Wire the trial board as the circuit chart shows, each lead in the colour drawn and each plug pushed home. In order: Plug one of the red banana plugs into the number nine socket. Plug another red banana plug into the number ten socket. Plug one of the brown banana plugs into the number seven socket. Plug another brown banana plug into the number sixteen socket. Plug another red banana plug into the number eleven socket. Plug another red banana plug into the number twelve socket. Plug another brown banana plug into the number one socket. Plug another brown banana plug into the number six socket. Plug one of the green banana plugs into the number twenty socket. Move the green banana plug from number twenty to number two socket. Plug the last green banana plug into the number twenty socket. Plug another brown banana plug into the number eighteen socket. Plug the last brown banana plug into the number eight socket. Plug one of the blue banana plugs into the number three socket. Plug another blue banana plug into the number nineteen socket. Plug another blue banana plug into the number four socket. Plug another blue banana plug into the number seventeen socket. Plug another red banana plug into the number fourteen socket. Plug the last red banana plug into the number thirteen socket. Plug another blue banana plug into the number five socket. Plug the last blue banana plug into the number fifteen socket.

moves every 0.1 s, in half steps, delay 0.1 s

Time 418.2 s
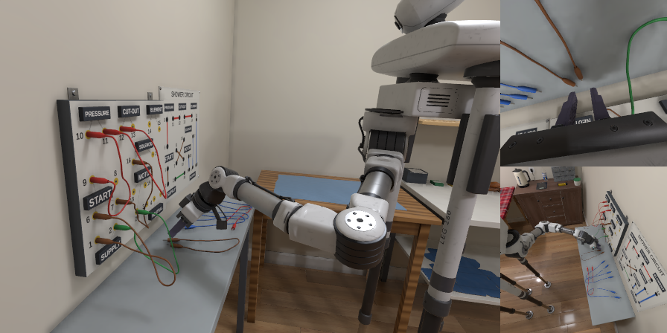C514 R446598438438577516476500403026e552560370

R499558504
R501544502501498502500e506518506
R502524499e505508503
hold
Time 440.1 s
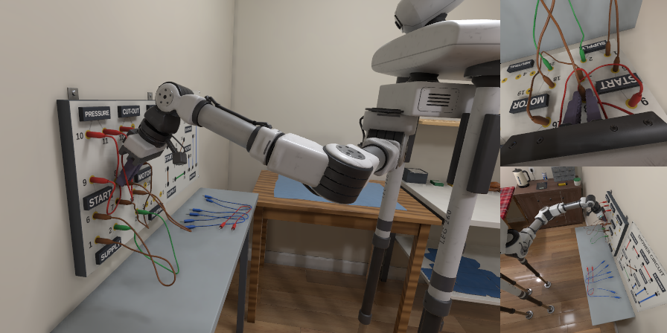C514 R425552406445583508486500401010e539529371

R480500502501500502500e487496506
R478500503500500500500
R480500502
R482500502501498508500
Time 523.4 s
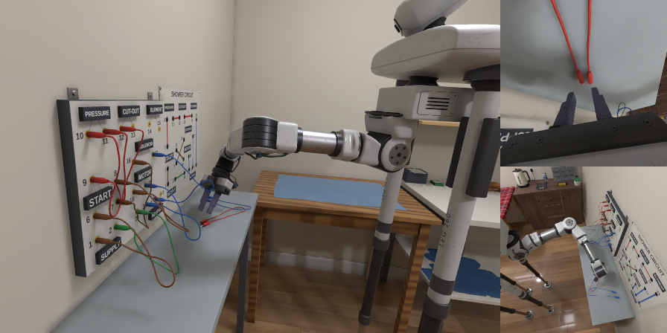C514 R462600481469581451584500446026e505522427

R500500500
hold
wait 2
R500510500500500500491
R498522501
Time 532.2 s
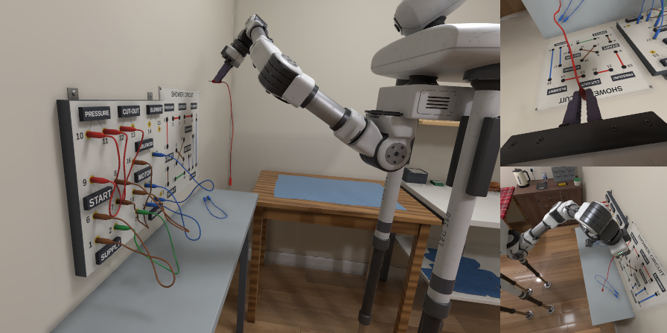C514 R464487523442581508486501401010e516483441

hold
hold
hold
hold
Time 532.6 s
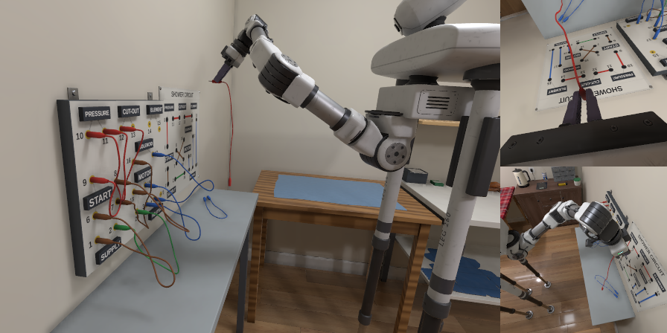C514 R464487523442581508486501401010e516483441

hold
hold
hold
hold
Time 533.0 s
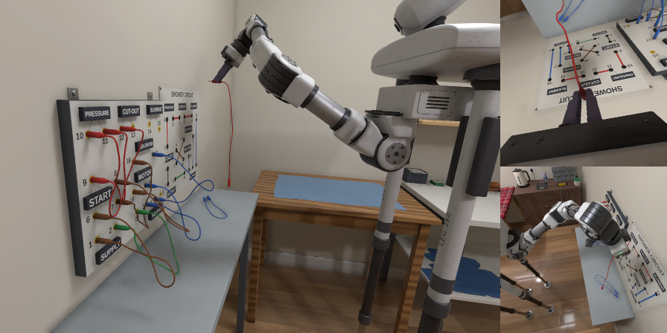C514 R464487523442581508486501401010e516483441

hold
hold
hold
hold
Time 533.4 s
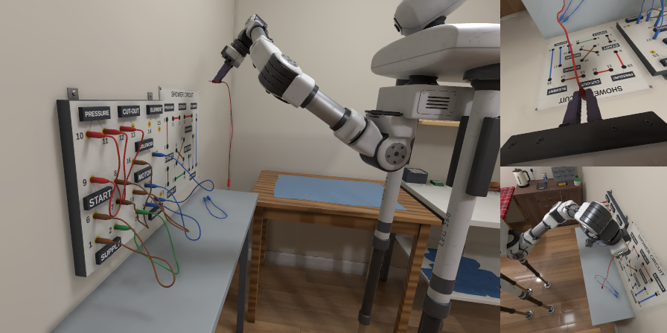C514 R464487523442581508486501401010e516483441

hold
hold
hold
hold
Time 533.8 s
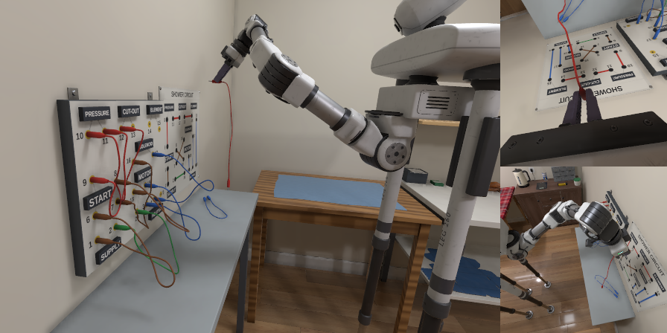C514 R464487523442581508486501401010e516483441

hold
hold
hold
hold
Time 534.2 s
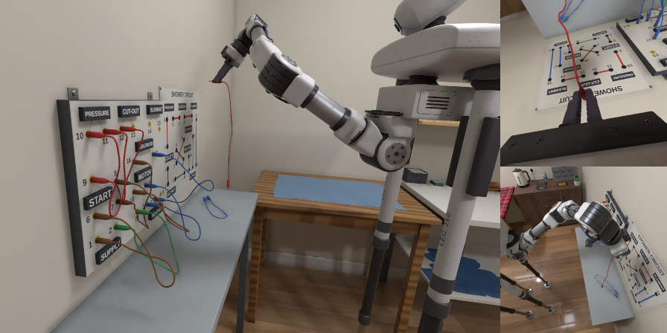C514 R464487523442581508486501401010e516483441

hold
hold
hold
hold
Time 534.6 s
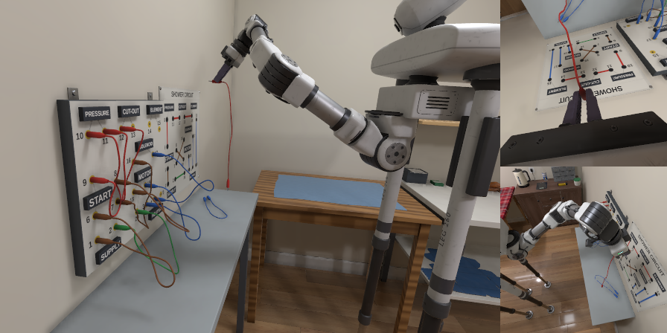C514 R464487523442581508486501401010e516483441

hold
hold
hold
R492510469
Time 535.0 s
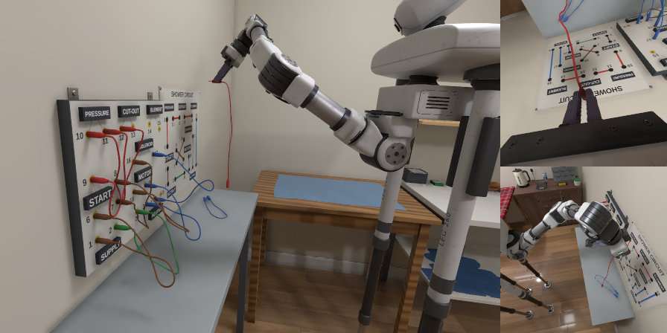C514 R464487523442581508486501401010e516483441

R481522437
R473530412
R473536404e500530410
R472538402498500501500e506532408
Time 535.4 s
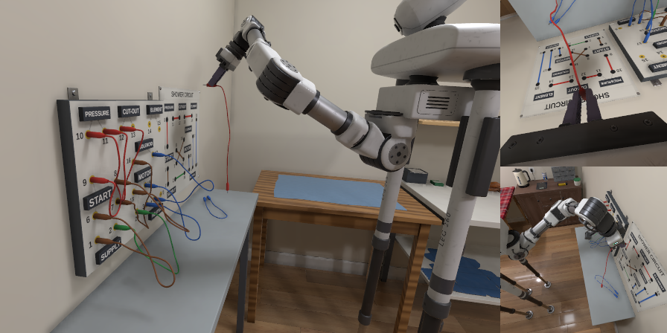C514 R460492508442581509486501401010e514487430

R473538404e508536415
R477544417e507540426
R485552434499500498500e507540439
R490554442e509540444
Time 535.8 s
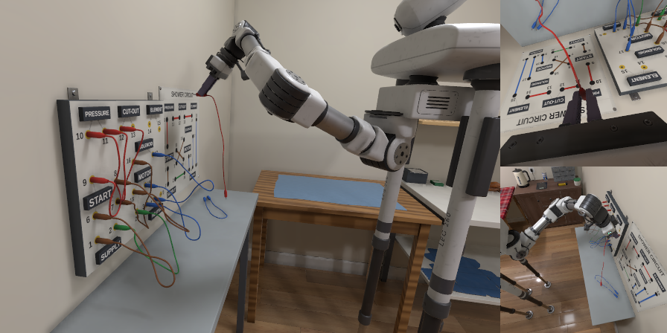C514 R455501489442581509486500401010e516495411

R491554440e513540443
R492548423e522542434
R490542406e531544427
R490536398e537544427
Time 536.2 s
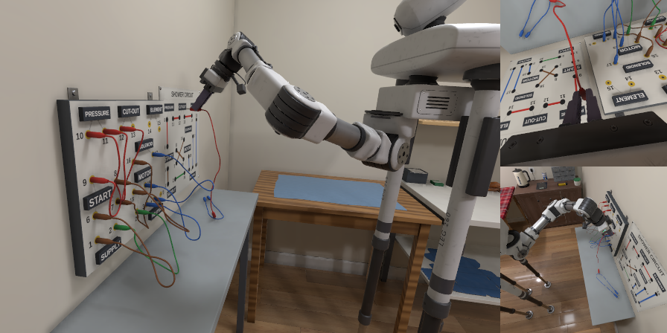C514 R453512473442581509486500401010e519504397

R489532396e541540432
R474532401e538536443
R457530415e525534462
R448524443
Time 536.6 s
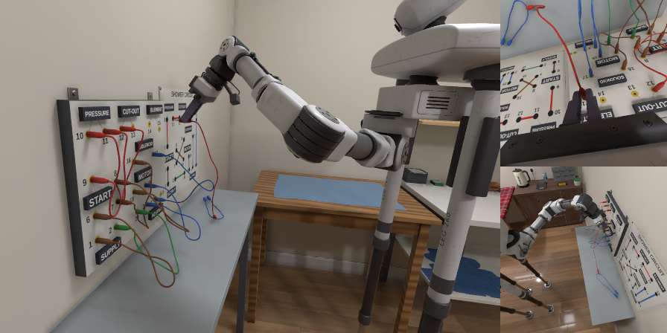C514 R449519451442581509486501401010e528513382

R450516474
R466508492
R485502499
R496498499
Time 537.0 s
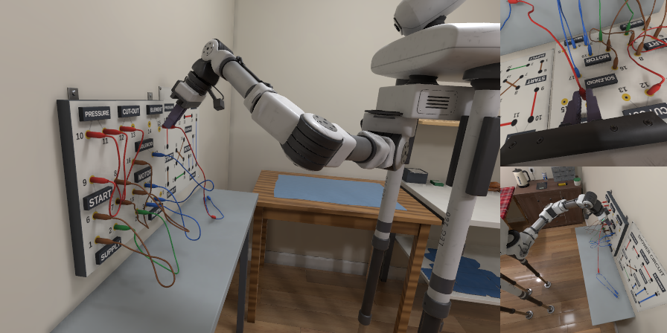C514 R440522446442581509486500401010e528517382

R497498499
hold
hold
hold
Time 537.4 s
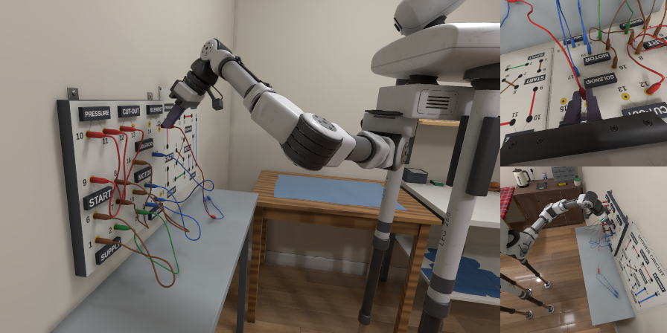C514 R439522446442581508486500401010e528517382

hold
hold
R492496501
R481494500
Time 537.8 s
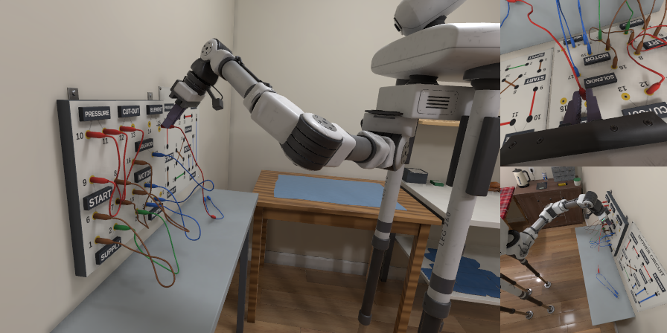C514 R439522446442581508486500401010e528517382

R475496502
R478500503
R482504504
R486506502
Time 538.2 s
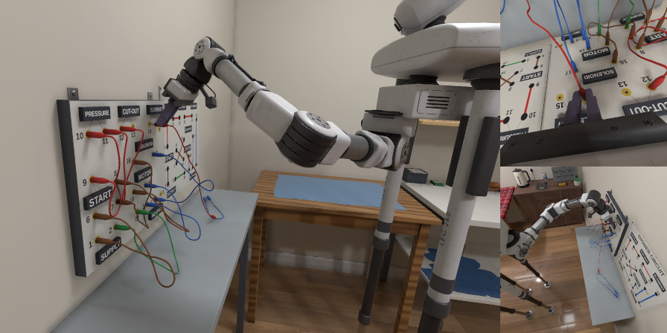C514 R435522446442581508486500401010e525516385

R490504501
R490502501
R494502500
hold
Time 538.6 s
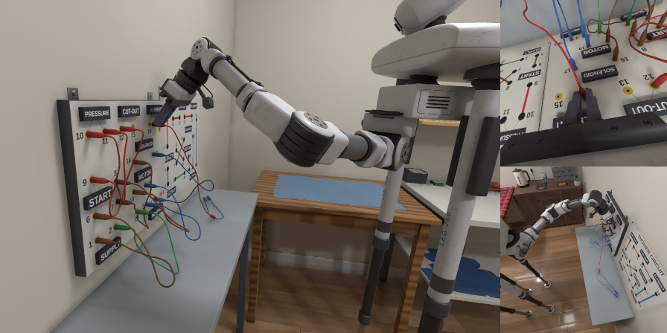C514 R433522446442581508486500401010e524517386

hold
R490502501
R482502502501500502500e497494505
R478502503500500506500
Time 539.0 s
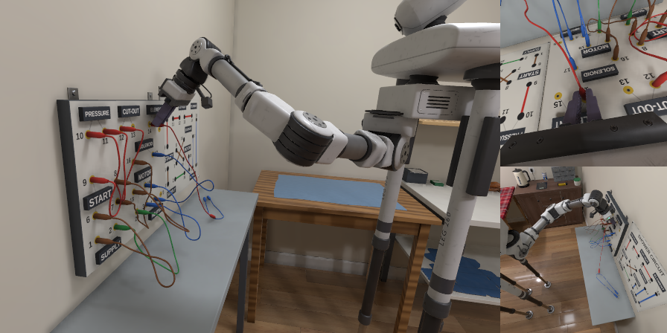C514 R432522447442581508486500401010e524517386

R478502503501498510500
R476502504502498506500
R476502504501500502500
R476504504
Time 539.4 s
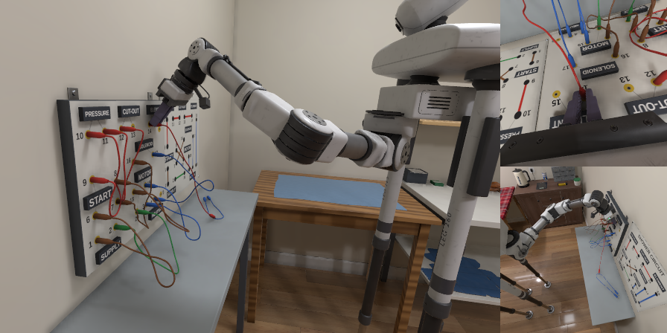C514 R430522447441581508486500401011e524516387

R478504503501500508500
R480506502501500510500
hold
R482506502502500506500
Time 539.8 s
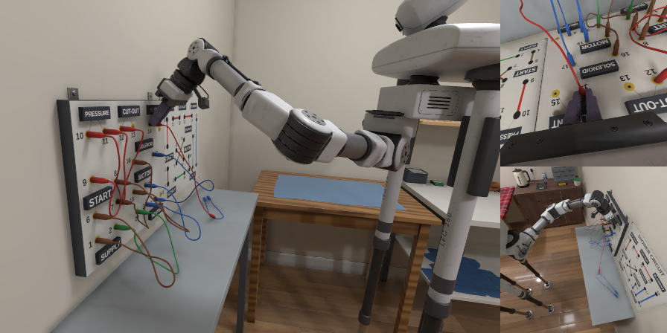C514 R430522447440580508486499401010e523516387

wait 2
R485504501501500504500
R492504501500500500500
R497504499
R504504499501500497500
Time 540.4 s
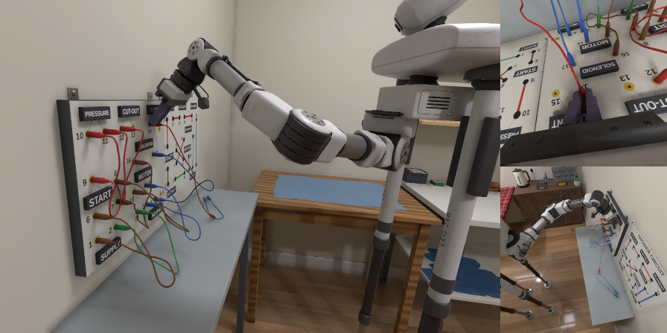C514 R430522447441580508486500401010e523516387

hold
R504504499
hold
hold
R504504499499500496515
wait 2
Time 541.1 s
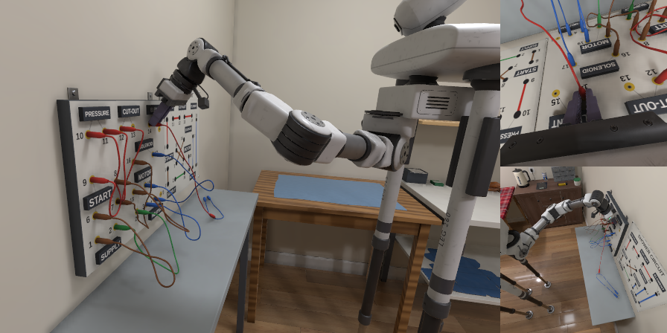C514 R430522447441580509486500401010e524516387

R506504498
hold
hold
R512486498500500500504
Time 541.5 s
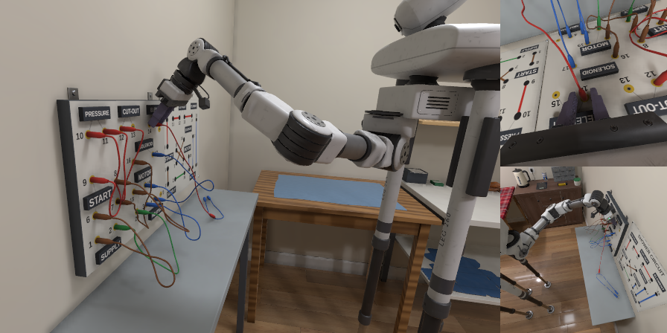C514 R431522447441581508486500401025e524516387

R532462496
R562452497e523470480
R590458500499504498500
R593478526496516493500
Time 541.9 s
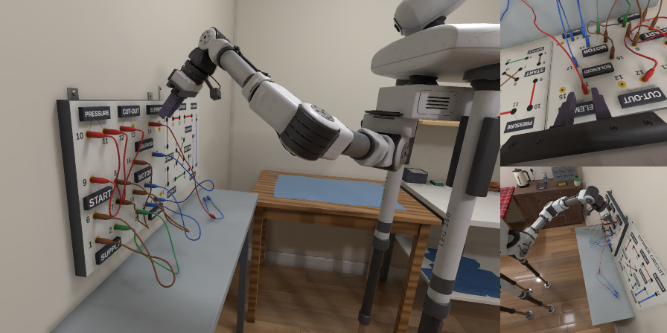C514 R440514446441581508486500401029e526513384

R570498574492532488500
R548514608489546487500e466490543
R539524620487552485500e461490553
R539536612485554486500e459500555
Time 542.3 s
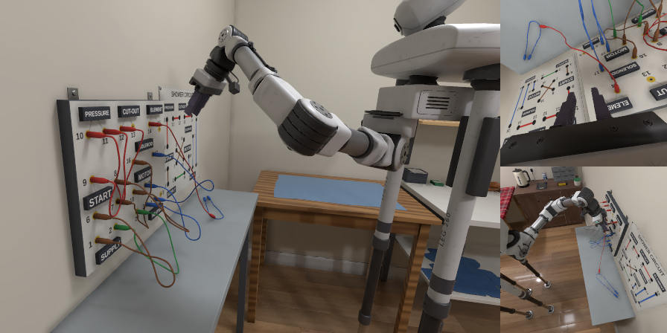C514 R454514463451586518460496408029e526511386

R539556599483556487500e462516550
R538580582484556489500e467532540
R536596564482556491500e475544527
R533606548481556494500e482546521
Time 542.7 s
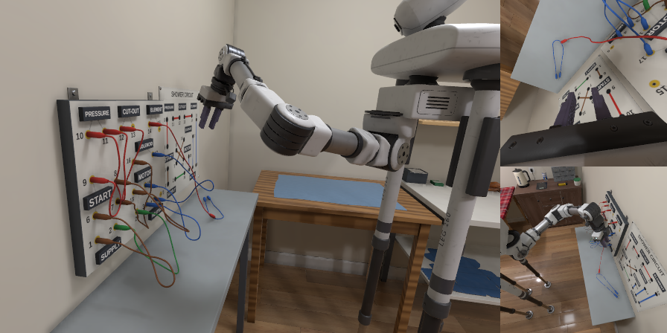C514 R463528484468592523426491434029e517514397

R530610539480554496500e485546518
R527612531480552498500e488546514
R522616522481550500500
R512620511482548502500
